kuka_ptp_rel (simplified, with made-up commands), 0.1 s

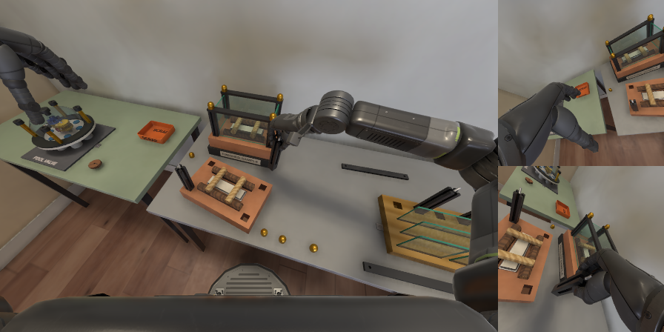R joints 84 47 -86 113 63 -53 29, 482 -94 243, 12 4 -99, 73 67 11, 20, tips 14 28 124, 21 63 126, 4 63 125, -12 56 121, -28 57 109. L joints 87 73 -38 116 85 -106 37, 372 358 472, 0 0 -100, -100 0 0, 96, tips 15 12 123, 21 -106 124, 4 -106 125, -13 -107 122, -28 -104 102. Torso joints 364. Base. Head 0 51. Camera 69 1 649, 62 0 -79, 0 -100 0

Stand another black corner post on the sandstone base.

R: PTP_REL {A1 0.37, A2 -4.47, A3 0.01, A4 -3.32, A5 0.74, A6 0.29, A7 -1.90}
R: GRIP(4.6)
L: PTP_REL {A1 -0.06, A2 0.05, A3 0.00, A4 0.06, A5 0.00, A6 0.06, A7 0.02}
